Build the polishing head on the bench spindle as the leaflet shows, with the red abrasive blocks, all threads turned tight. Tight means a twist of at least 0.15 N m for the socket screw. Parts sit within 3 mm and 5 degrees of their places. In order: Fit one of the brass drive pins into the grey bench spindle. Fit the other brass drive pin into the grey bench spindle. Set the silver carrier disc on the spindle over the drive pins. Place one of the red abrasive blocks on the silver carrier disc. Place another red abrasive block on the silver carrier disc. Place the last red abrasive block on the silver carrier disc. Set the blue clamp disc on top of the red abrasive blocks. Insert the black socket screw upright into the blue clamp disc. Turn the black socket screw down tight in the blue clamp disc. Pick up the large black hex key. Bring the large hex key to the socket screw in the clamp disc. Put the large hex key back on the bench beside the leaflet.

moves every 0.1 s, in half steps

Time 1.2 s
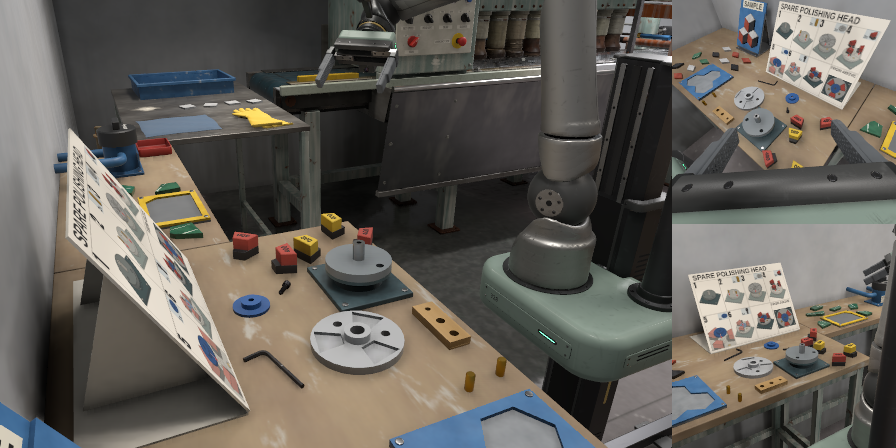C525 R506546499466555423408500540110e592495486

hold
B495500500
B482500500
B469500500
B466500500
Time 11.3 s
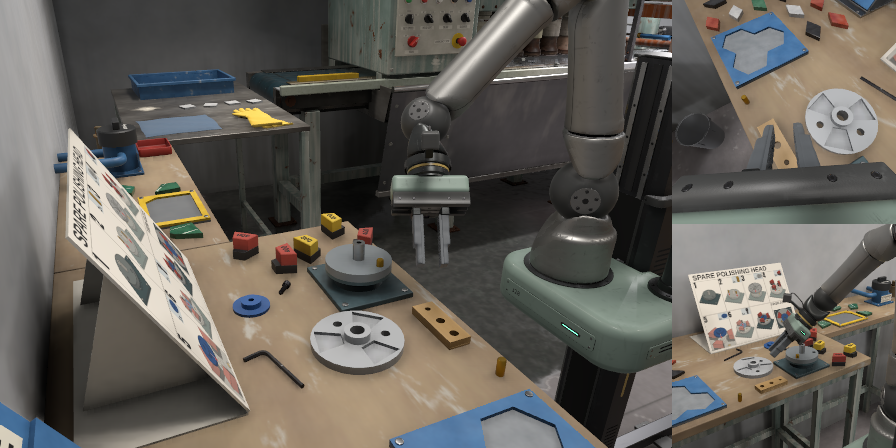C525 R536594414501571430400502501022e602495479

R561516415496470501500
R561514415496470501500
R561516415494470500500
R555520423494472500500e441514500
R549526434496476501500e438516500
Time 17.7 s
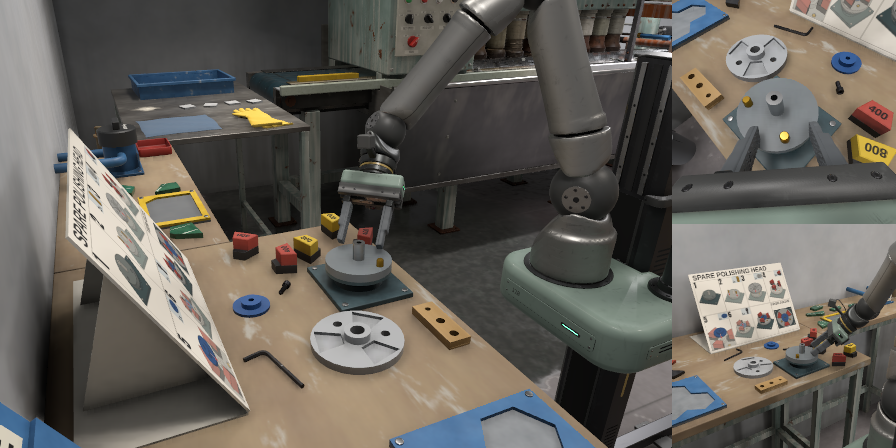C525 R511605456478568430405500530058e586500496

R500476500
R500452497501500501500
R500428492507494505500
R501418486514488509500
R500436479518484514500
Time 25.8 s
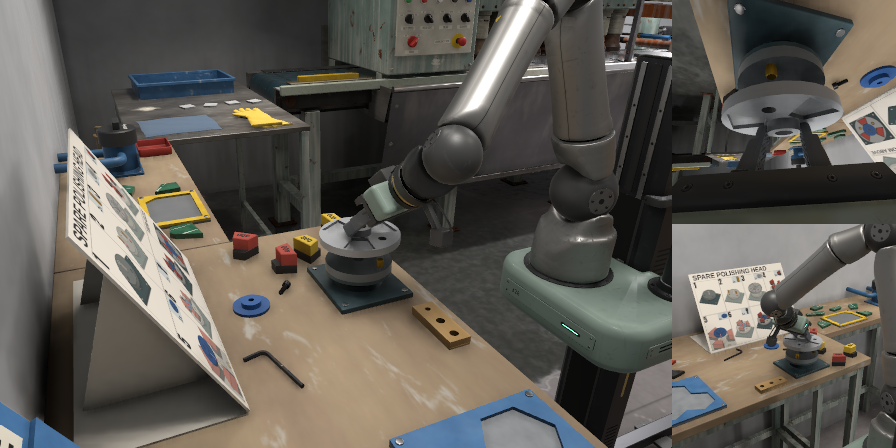C525 R509593448451569553426500432037e587499470

hold
hold
R499502499501506501500
R499506499503510503500
R499512499503508503500
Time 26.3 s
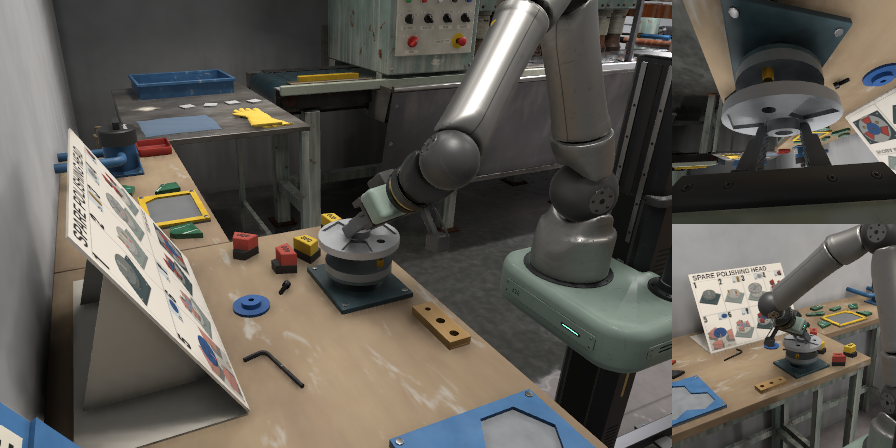C525 R509594448453568556423500436037e585499469

R500512500
R501508501500500500500
hold
hold
hold
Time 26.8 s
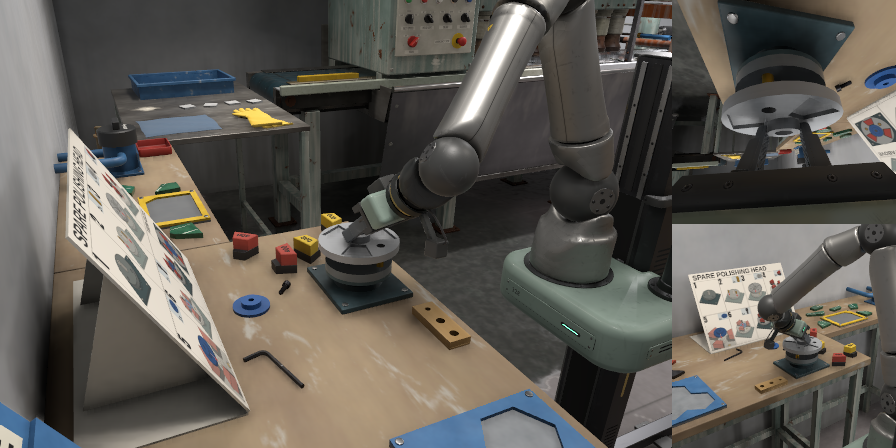C525 R509596448453568557423500436037e583500469

R500510500
R500520500
R500520500
R501514499
R501514499
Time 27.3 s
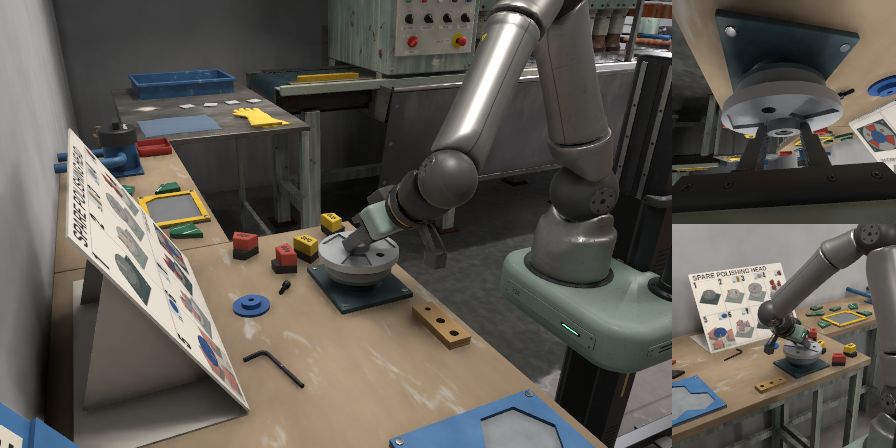C525 R509601448453568557423500436037e580501468

R500514497
hold
R500500500
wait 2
R500502500500500500511
hold
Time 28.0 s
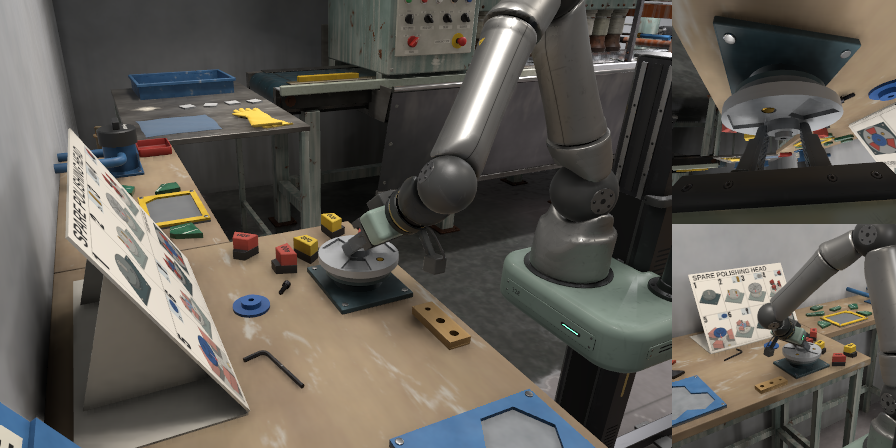C525 R509602448453567557423500436042e579502467

hold
hold
R499488501
R497470503
R485458508496504498500
